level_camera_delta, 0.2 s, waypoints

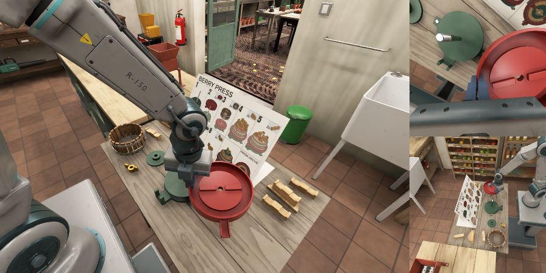R -40 439 292, -1 100 0, 99 1 -16, 2. Base. Camera 582, 0 67 74, 100 0 0

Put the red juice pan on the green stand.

R485478531500519499498 B500500500
